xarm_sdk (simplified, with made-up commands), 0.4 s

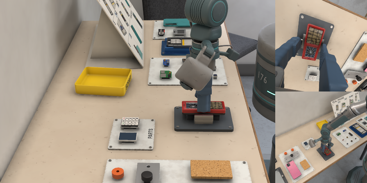R 543 210 58, 4 9 -100, 47 88 10, 58. Camera 1088 1061 652, -35 -81 -48, -91 41 -3
arm.set_servo_cartesian([543.2, 210.4, 57.9, 174.5, -0.3, 152.0])
arm.set_gripper_position(548)

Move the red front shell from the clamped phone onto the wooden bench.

arm.set_servo_cartesian([542.0, 207.5, 48.5, 174.7, 0.0, 152.0])
arm.set_gripper_position(143)
